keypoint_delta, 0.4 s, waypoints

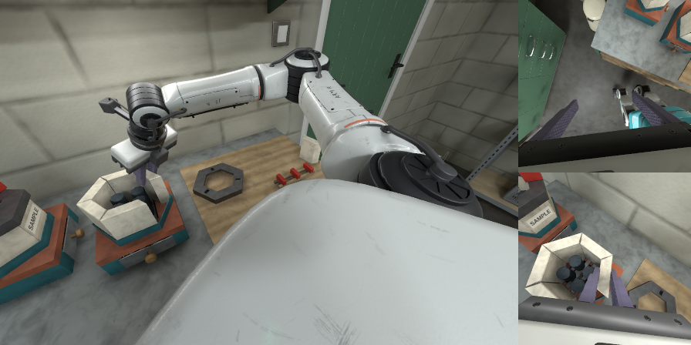R -308 365 398, -44 86 24, 48 0 88, 25. L -391 93 -228, 0 100 0, 47 0 88, 128. Base. Head -62 41. Camera 1349, 0 66 75, 100 0 0

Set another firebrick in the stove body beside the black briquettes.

R500501500493500487507500513 L500500500
